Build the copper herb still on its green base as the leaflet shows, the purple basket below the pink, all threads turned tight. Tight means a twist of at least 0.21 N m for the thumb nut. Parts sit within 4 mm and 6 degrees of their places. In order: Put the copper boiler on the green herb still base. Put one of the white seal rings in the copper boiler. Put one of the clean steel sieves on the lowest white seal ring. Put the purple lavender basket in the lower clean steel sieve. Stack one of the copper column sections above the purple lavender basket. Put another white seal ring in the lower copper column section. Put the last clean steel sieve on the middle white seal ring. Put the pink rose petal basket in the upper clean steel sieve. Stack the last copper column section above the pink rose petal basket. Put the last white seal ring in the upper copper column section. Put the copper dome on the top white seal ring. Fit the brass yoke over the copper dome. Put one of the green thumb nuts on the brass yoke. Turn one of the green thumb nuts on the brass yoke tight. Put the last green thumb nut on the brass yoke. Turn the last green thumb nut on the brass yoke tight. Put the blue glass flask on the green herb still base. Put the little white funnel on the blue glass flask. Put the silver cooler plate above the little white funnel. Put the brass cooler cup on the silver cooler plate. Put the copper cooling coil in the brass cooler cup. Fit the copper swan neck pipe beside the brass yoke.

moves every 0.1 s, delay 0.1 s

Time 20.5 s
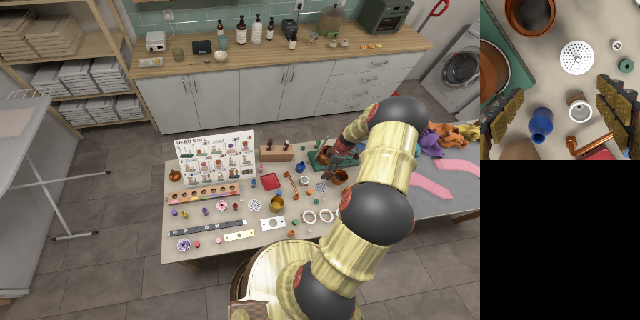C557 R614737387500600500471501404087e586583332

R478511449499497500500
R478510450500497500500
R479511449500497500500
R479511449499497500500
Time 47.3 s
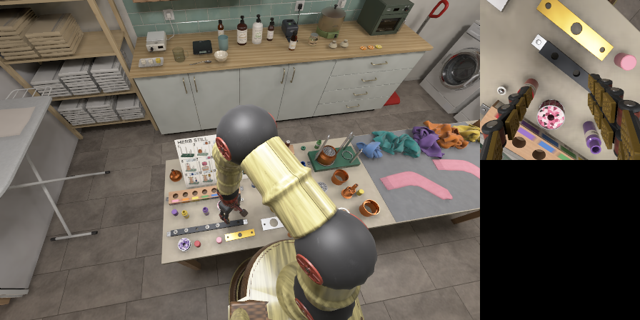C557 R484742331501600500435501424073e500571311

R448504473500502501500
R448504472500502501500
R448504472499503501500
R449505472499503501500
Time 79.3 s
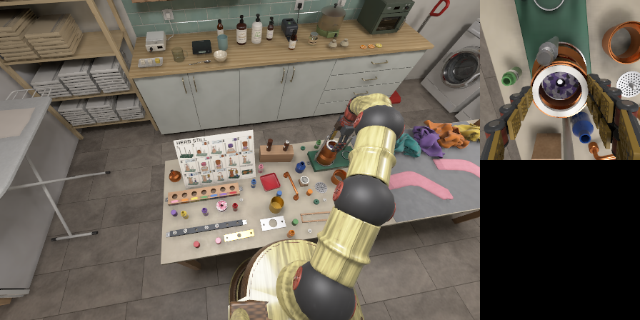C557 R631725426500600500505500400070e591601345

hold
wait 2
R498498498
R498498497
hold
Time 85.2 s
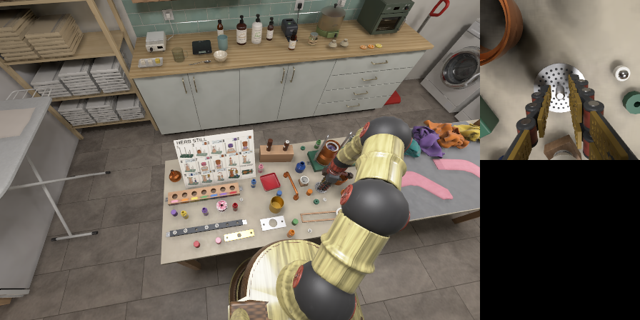C557 R619766381500600500472500404015e594604338

hold
hold
hold
hold
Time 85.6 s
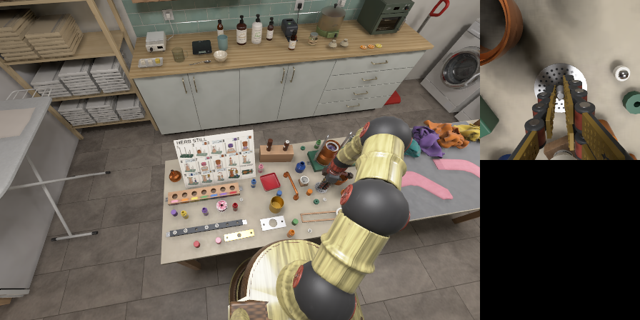C557 R619766381500600500472500404009e594604338

hold
hold
R499489500
R500478503
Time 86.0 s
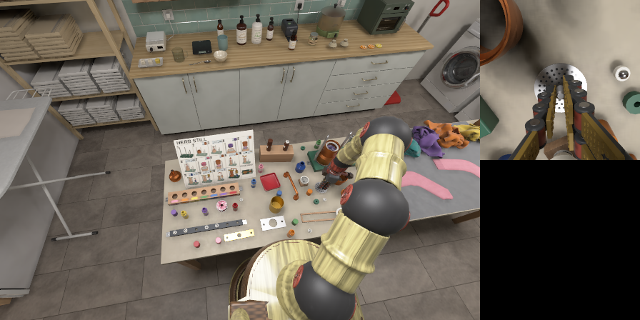C557 R619765381500600500472500404009e594603338

R503464511500502500500
R504455518500503500500
R506449523500504500500
R506449525500504500500
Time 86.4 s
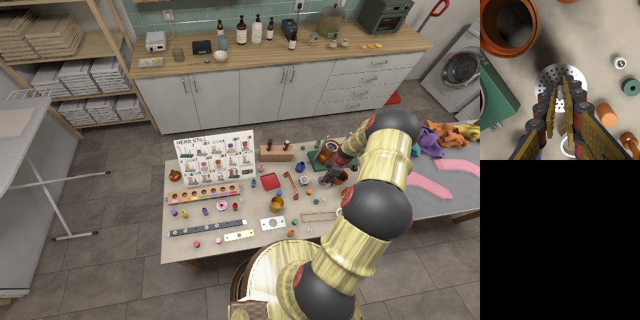C557 R621748388500600501468501405009e591592336

R506449525500505500500
R506449525500505500500
R507452526500504500500
R507459528499505501500
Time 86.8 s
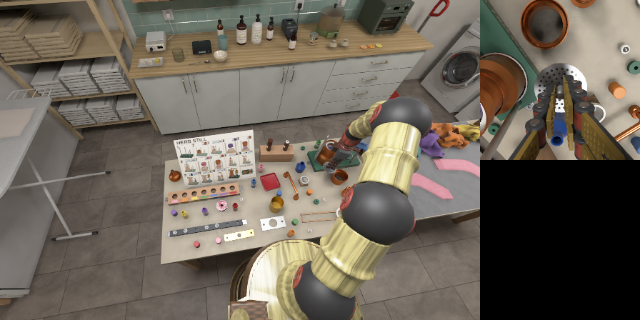C557 R624728399500600501462501407009e589583334

R509472536500506500500
R511485544500508500500
R512495545500508500500
R511497542501507500500
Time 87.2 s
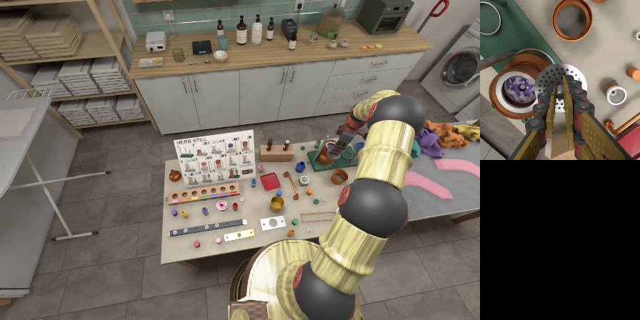C557 R628721416500600499453499412009e590590340

R508497532501506499500
R505496521501504499500
R501496509
hold
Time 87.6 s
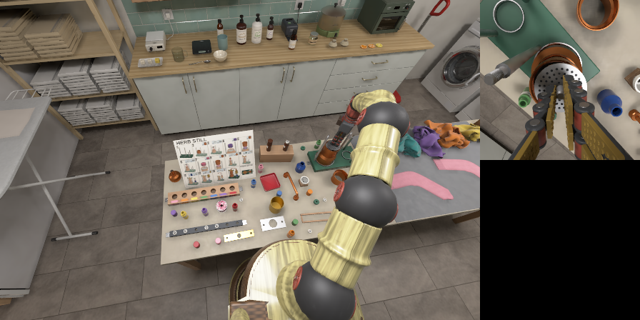C557 R631720425500600499448499415009e590598343

R499498499
hold
hold
R500501501
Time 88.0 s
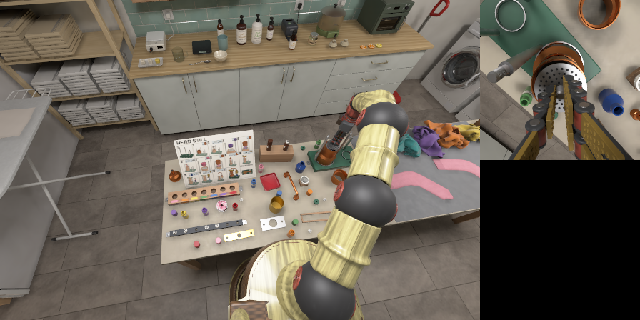C557 R631720426500600500448500415009e590598344

R500505501501500500500
R499508500
R499509499
R499508498
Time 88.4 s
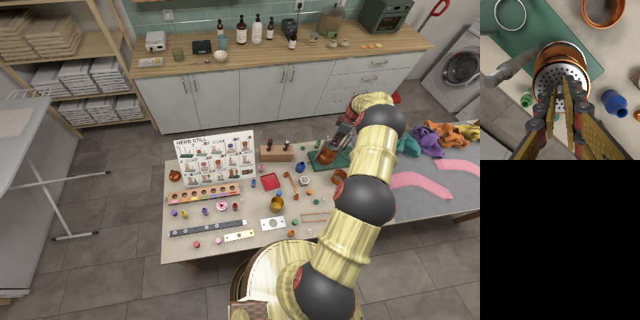C557 R631724426500600500448500415009e591601345

R499506498
R499502499
hold
hold
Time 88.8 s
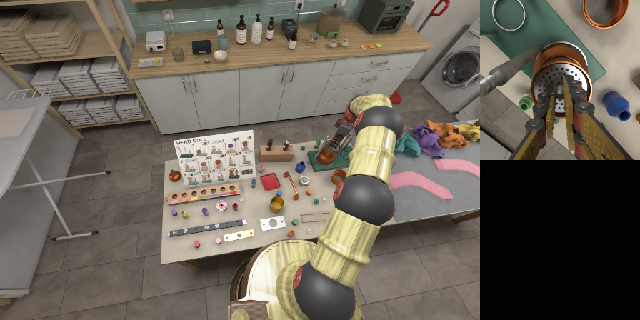C557 R631726427500600500448500415009e591602345

R499500499500500500517
hold
hold
hold
hold
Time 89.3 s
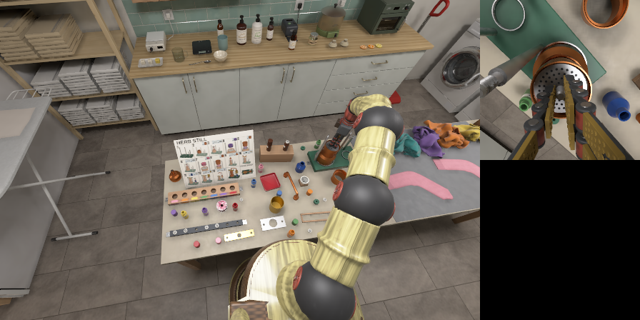C557 R631727427500600500448500415017e591603346

hold
hold
hold
hold
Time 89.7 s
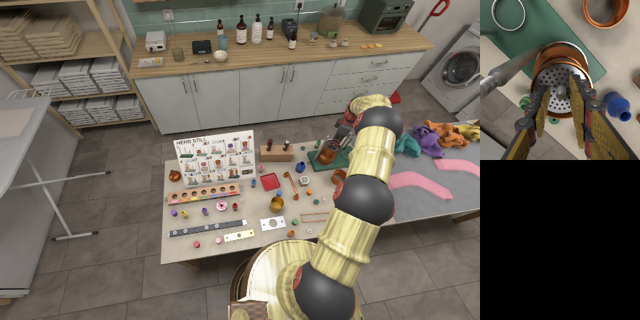C557 R631726427500600500448500415026e591602345

hold
R499488498
R498476497
R495464493
R489464485
